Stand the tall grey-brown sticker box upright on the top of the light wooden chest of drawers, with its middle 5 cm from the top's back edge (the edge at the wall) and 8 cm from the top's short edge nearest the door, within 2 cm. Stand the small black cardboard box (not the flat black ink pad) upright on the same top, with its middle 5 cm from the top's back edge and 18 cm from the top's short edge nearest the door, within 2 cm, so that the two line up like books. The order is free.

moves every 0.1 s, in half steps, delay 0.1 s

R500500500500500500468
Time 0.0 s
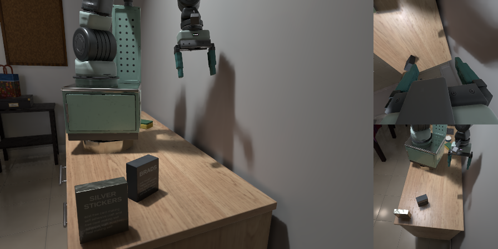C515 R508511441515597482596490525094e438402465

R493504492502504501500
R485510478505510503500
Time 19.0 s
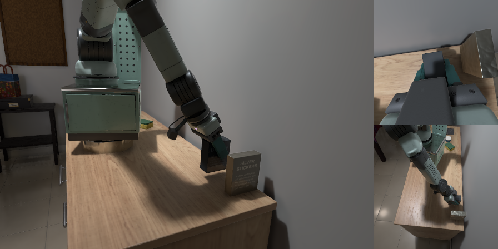C515 R528567419548584525545500411043e455450405

hold
R500500500
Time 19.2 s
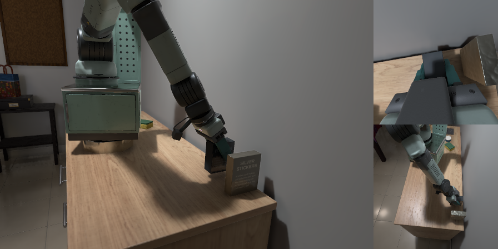C515 R529567420549584524544500410043e455450405

hold
hold
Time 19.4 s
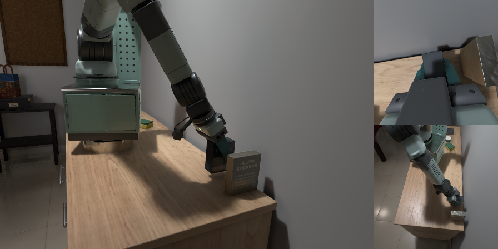C515 R529567420549584524544500410043e455450405

R504508502
R507516504
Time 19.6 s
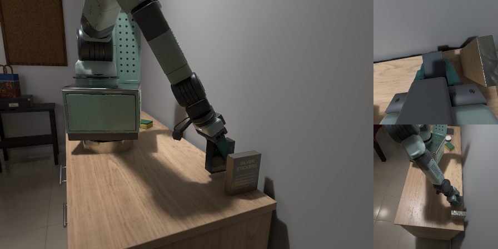C515 R529568420549584524544500410043e455451405

R509520505
R508518502
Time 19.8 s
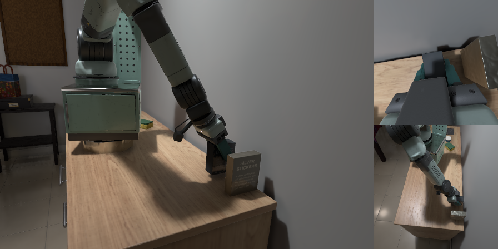C515 R530570421549584524544500410043e456453404

R506514501
R502508501
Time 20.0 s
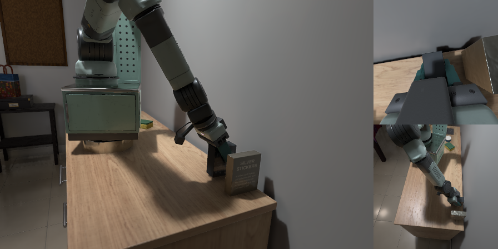C515 R531572421549584524544500410043e457455404

R500504500
hold
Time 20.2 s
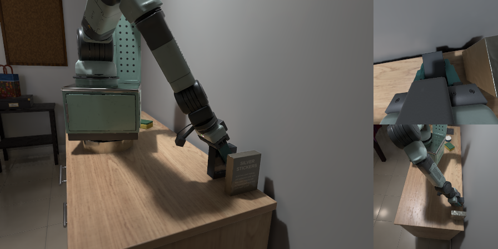C515 R531572421549584524544500410043e457456404

hold
R500500500500502500540
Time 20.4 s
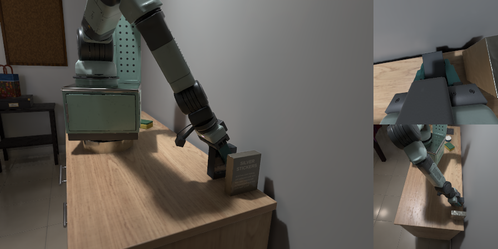C515 R531573421549584524544500410043e457456404

R500500500500500500540
R500500500500500500540
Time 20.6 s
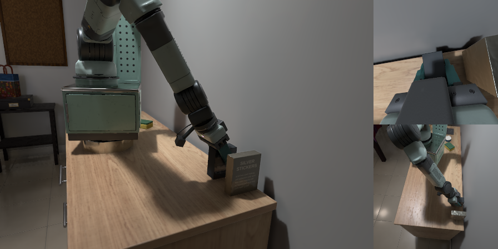C515 R531573421549584524543500410050e457456403

R500500500500500500537
hold
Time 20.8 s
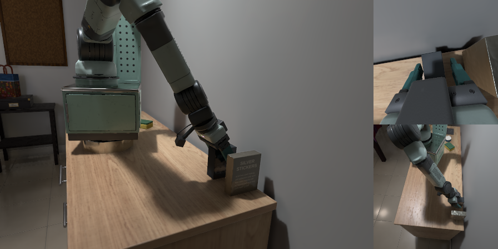C515 R531573421549584524544500410086e457456403

hold
hold
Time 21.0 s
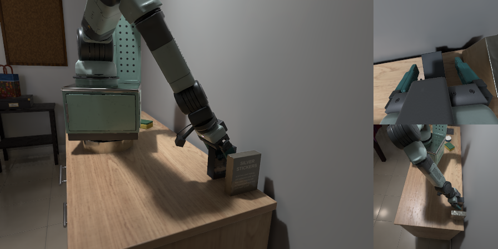C515 R531573421549584524544500410094e457456403

hold
R493482496
R484460491
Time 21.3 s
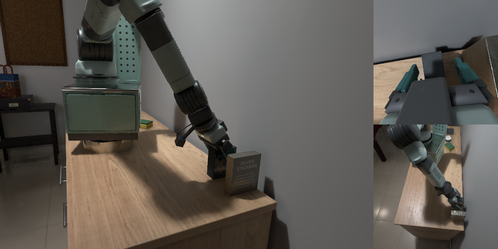C515 R531572421549584524544500410094e456454404

R467440485
R454428480
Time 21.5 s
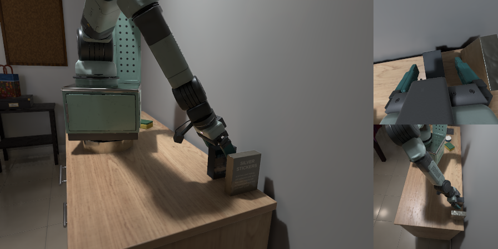C515 R529567420549584524544500410094e453448405

R446426473
R443432471
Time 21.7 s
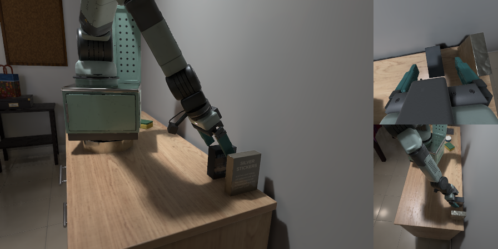C515 R523558417549584524544500410094e447440408

R454452480
R471470486
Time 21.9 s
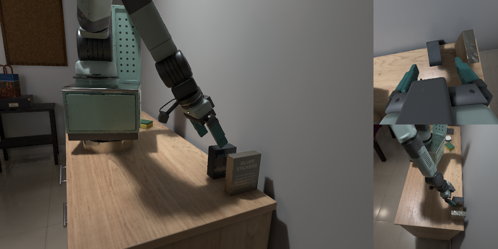C515 R518553415549584523544499410094e444436409

R486486492
hold
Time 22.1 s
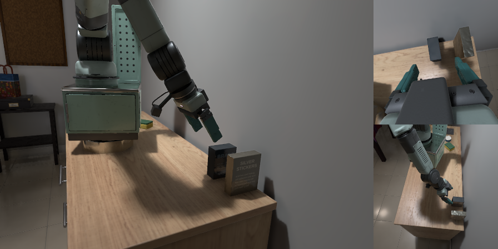C515 R515549413549584524544500410094e440433411

hold
hold
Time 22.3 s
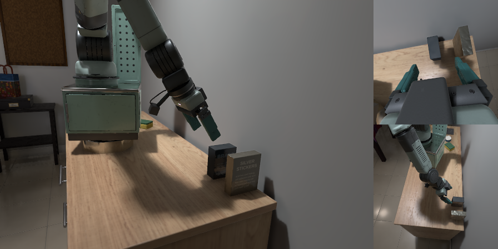C515 R514549413549584524544500410094e440433411

hold
hold
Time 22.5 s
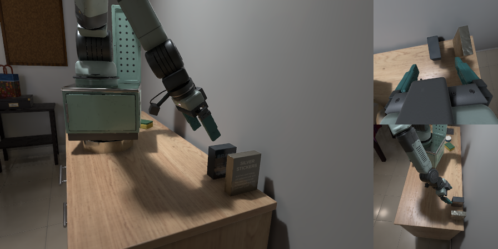C515 R514549413549584524544500410094e440433411

hold
hold
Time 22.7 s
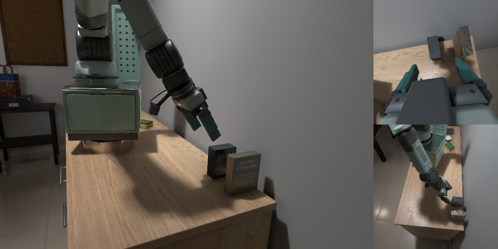C515 R514549413549584524544500410094e440433411

hold
hold
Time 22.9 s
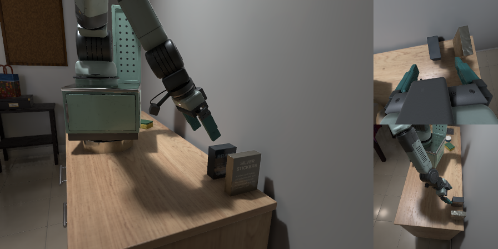C515 R514549413549584524544500410094e440433411

done
